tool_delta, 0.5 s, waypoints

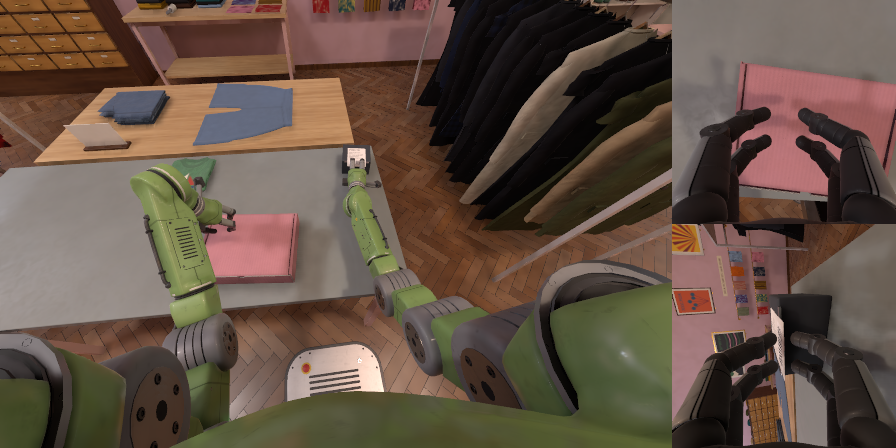R 83 627 704, 5 21 98, -1 98 -21, 14, tips 19 -15 145, 18 15 145, -18 16 145, -18 -15 145. L -345 560 375, -4 95 31, 99 0 13, 30, tips 18 23 147, 18 -23 147, -18 -22 147, -18 23 146. Base. Camera 702, 0 83 56, 100 0 0

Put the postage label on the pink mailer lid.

R500498508500500500507t500498502i500502502m500502502r500498502 L500500501499499500499t500500500i500500500m500500500r500500501 B500501500
